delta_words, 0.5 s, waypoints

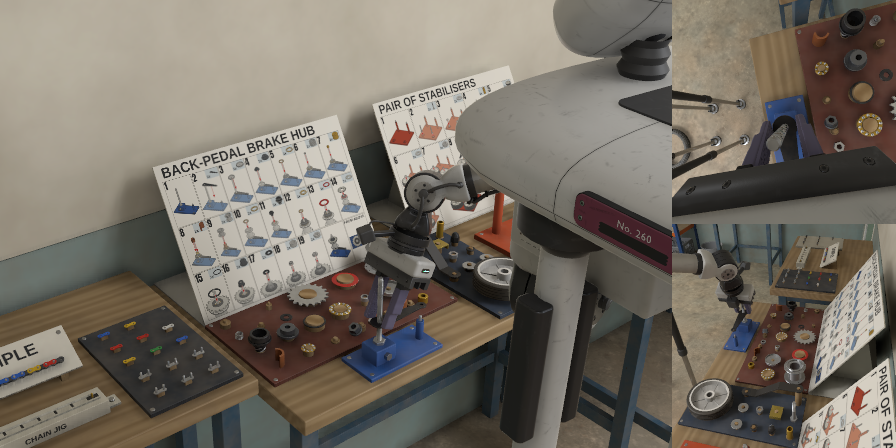R 78 863 1304, -32 91 -26, -63 0 77, 33. Camera 948, 0 47 88, 100 -1 0

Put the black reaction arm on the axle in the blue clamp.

R down 13 tipaway 0 close 7
